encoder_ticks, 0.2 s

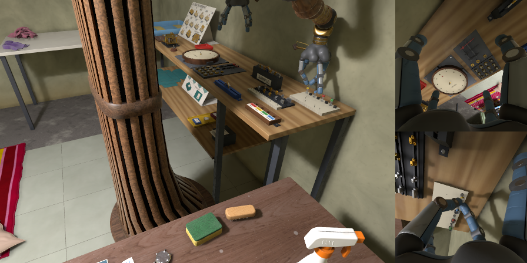R joints 23 35 -58 52 30 -74 54, 720 -195 975, 0 0 -100, 84 -54 0, 0, tips 0 -10 178, 138 0 164, 0 9 179, -137 0 165. L joints -38 35 73 89 -34 -98 53, 665 337 1144, 0 0 -100, 0 -100 0, 195, tips 0 110 179, 110 0 179, 0 -110 179, -110 0 179. Torso joints 785. Base. Camera -323 -927 1447, 42 72 -55, 87 -50 0
2308,2442,1389,2640,2387,1201,2659,0,0,-10,178,138,0,164,0,9,179,-137,0,165,1611,2446,2881,3058,1665,930,2651,195,0,110,179,110,0,179,0,-110,179,-110,0,179,785,0,0,2048

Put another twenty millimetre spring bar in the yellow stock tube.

2303,2445,1392,2634,2388,1207,2658,0,0,-9,178,137,0,165,0,7,177,-137,0,164,1609,2445,2882,3061,1666,928,2650,195,0,110,179,110,0,179,0,-110,179,-110,0,179,785,0,0,2048
